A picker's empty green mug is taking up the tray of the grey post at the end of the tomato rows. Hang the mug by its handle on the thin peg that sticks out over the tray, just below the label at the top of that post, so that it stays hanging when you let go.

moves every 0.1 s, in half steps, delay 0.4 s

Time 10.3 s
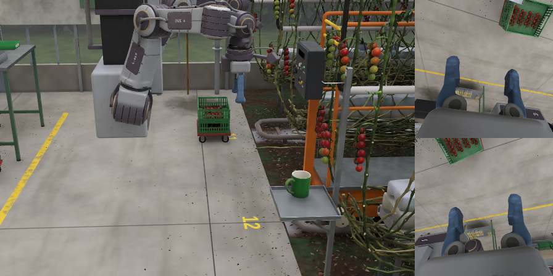C522 R522602564500600500505500400072e467557587 L530612730500600500506500400072e474563710

hold
B499502497
B496506491
B492513481
B488521471
B485528461
B482534452
B479539444
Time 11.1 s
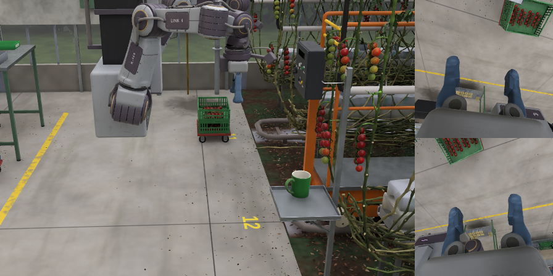C522 R518602564500600500503500400072e464557588 L531612730500600500503500400072e474563711

B477544437
B475549430
B473553425
B471556421
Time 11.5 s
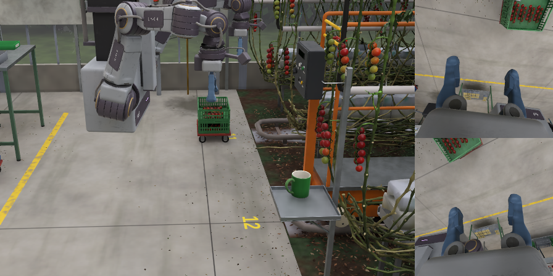C522 R499602567500600500490500401072e448557598 L533612730500600500490500401072e474563719

B470559418
B470560416
B470561416
B471560416
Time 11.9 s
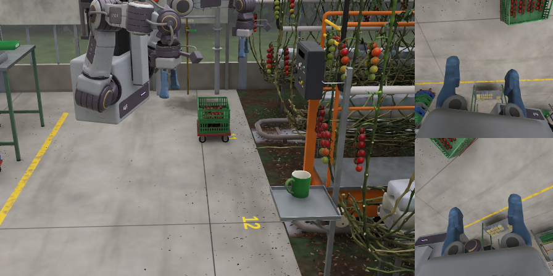C522 R469602576500600500469500405072e426557618 L537612728500600500469500405072e477563730

B471559418
B472556421
B473553425
B475549430
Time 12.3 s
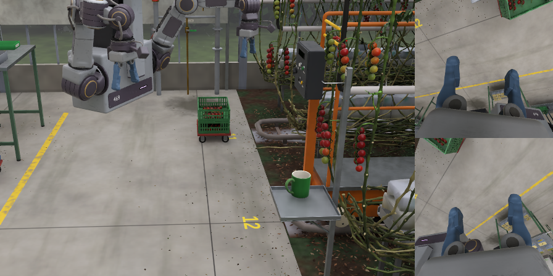C522 R438602595500600500447500415072e406557646 L541612726500600500447500415072e484563742

B476545436
B479540443
B482534451
B485527460
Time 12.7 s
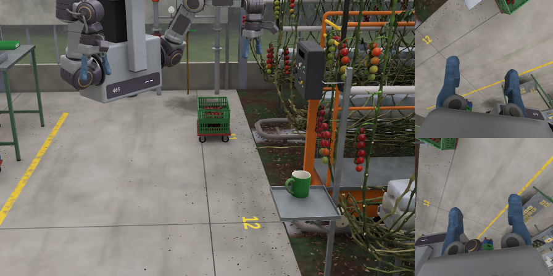C522 R415602618500600500429500429072e395557674 L544612723500600501430500429072e492563751

B488521470
B492514480
B496507490
hold
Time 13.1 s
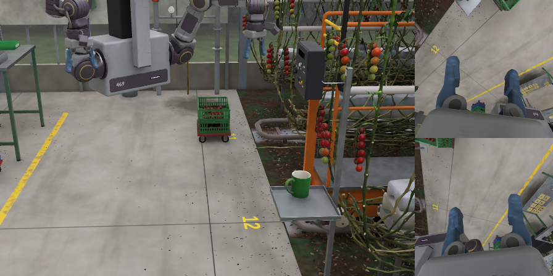C522 R403602636500600500420500440072e391557694 L546612720500600501420500440072e498563756

hold
hold
hold
hold
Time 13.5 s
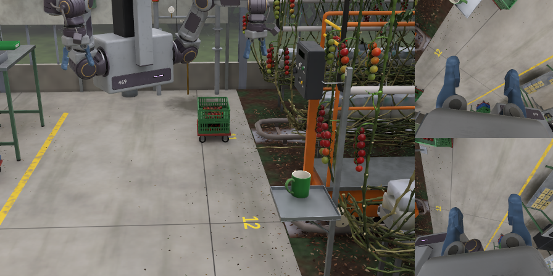C522 R400602640500600500417500444072e391557700 L546612720500600500418500443072e500563757

R500502500 L500502500
R500510500e500510500 L500510500e500510500
R500520500e500522500 L500520500e500522500
R500534500e498536501 L500534500e501536502
R500544500e498546501 L500544500e501546502
R500556500e504552500 L500556500e498552496
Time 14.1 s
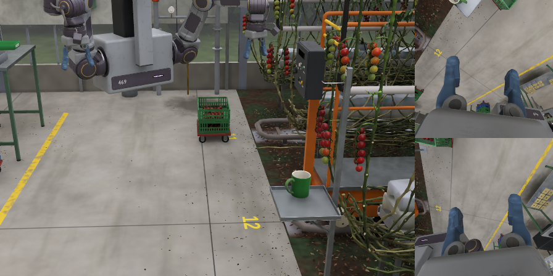C522 R400602640500600500418500443072e391557699 L546612720500600500418500443072e500563757

R500566500e516556501 L500566500e493556490
R500564500e513556500 L500564500e494556492
R500560500e507554501 L500560500e496554495
R500554500e501554502 L500554500e499554498
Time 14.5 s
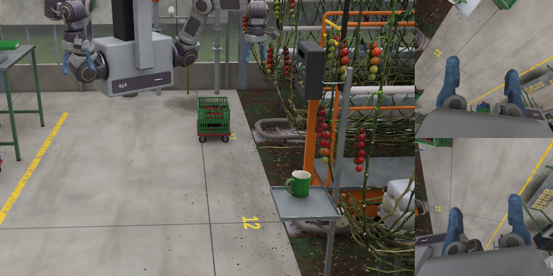C522 R400608640500600500418500443072e391563699 L546618720500600500418500443072e500569757

R500554500e500554500 L500554500e499554498
R500552500e498554501 L500552500e500554500
R500554500e500554500 L500554500e500554500
R500552500e498554501 L500552500e501554502
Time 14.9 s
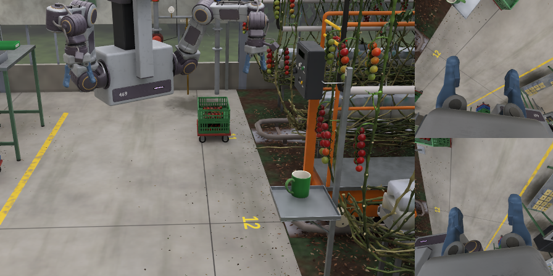C522 R400619640500600500417500443072e393572699 L546628720500600500418500443072e499579756

R500554500e502554499 L500556500e500554500
R500554500e500554500 L500554500e500554500
R500556500e502554499 L498556501e497554499
R500554500e498554501 L500552500e501554502
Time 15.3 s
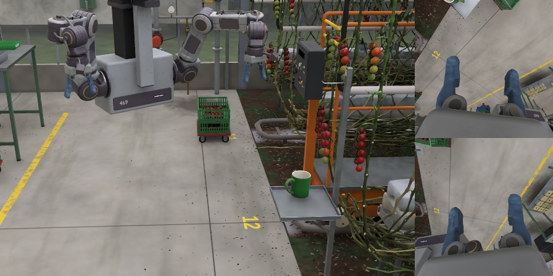C522 R400627640500600500417500444072e393581700 L546637720500600500418500443072e499587756

R500554500e500554500 L500554500e500554500
R500554500e500554500 L500554500e500554500
R500554500e500554500 L500554500e500554500
R500554500e500554500 L500554500e500554500
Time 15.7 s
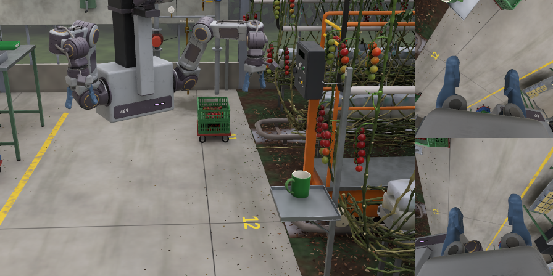C522 R400636640500600500418500443072e393590700 L546646720500600500418500443072e499596756

R500552500e497554499 L500552500e501554502
R500554500e500554500 L500554500e500554500
R500552500e497554499 L500552500e501554502
R500552500e498554501 L500552500e501554502
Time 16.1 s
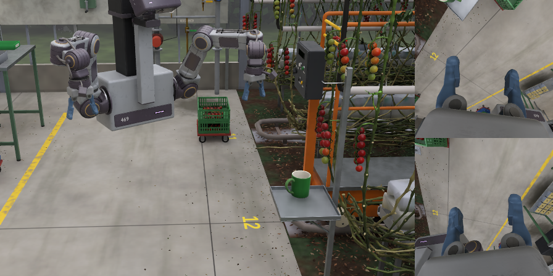C522 R400645640500600500418500443072e393599700 L546655720500600500418500443072e499605756

R500550500e496554500 L500550500e502554504
R500546500e491554500 L500546500e503554507
R500538500e487548500 L500538500e507548510
R500526500e488534499 L500526500e506534508
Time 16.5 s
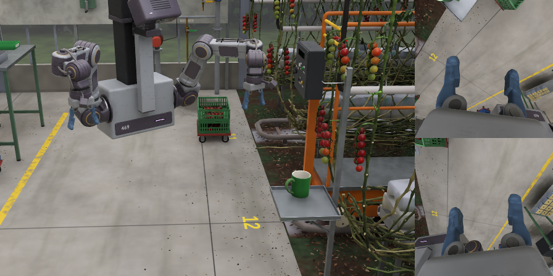C522 R400654640500600500418500443072e393608699 L546664720500600500418500443072e499614756

hold
hold
hold
L513514509500500500493
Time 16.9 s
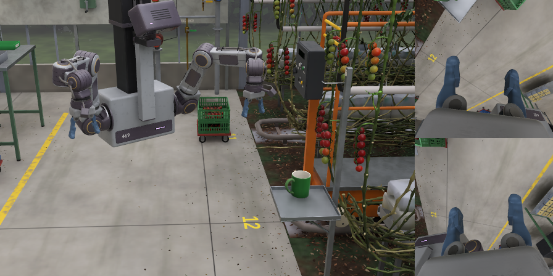C522 R400661640500600500418500443072e391616699 L546671720500600500418500443072e500622757

L531530519500498500487
L557554533499494498500
L578572546496490495481
L596588555489488490500
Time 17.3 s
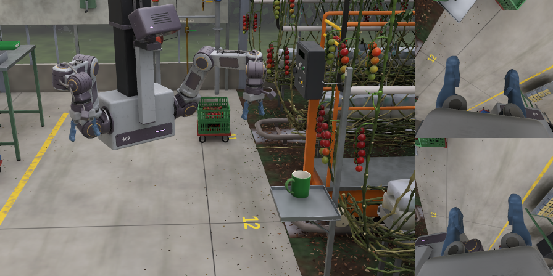C522 R400662640500600500417500444072e390617699 L546672720500600500418500443072e500623757

L604596560482486484488
L610600562477486479500
L611602560474486477491
L612606557475486474500
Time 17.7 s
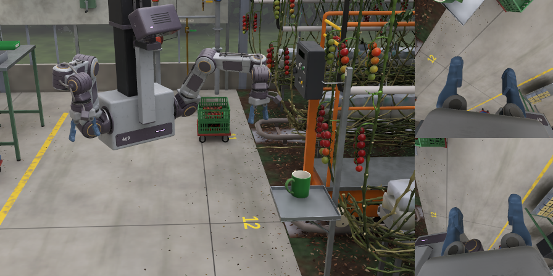C522 R400662640500600500417500443072e391617699 L556681725500600499420500440053e503627753

L612612552474486472500
L608618545476484471500
L603620539477484473500
L593622526484486479500
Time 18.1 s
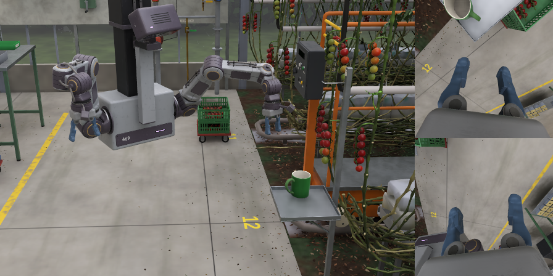C522 R400662640500600500418500443072e391617699 L573697734510599486424499435039e512633750

L581618514489488485500
L561602503494492492500
L540578497
L522546495
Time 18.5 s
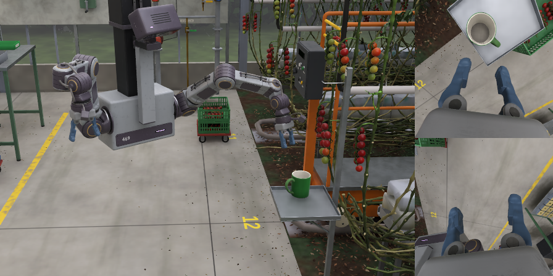C522 R400662640500600500418500443072e391617699 L591717741525594475430499429039e524644753

L511522495499498498500
hold
hold
hold
